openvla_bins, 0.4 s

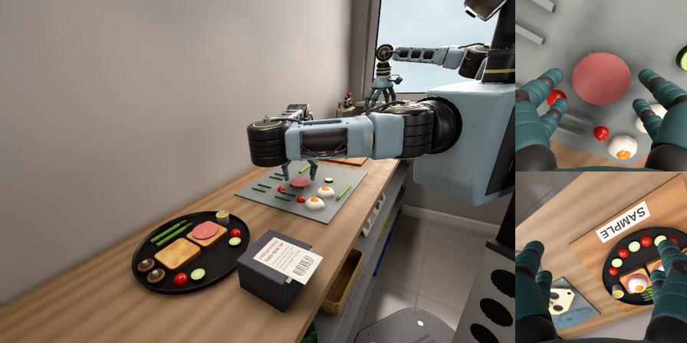R 549 -290 1068, 9 92 39, -93 21 -29, 112, tips 19 -66 131, 19 66 131, -19 66 131, -19 -66 131. L 153 13 873, 8 92 39, 99 -2 -15, 75, tips 19 46 131, 19 -46 131, -19 -45 131, -19 45 131. Base. Camera 418, -8 -92 -39

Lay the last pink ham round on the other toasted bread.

128 128 128 128 128 128 255 128 128 128 128 128 128 128 128 128 128 128 128 129 138 133 128 128 128 173 128 128 128 128 128 128 128 128 128 128 128 128 128 128 128
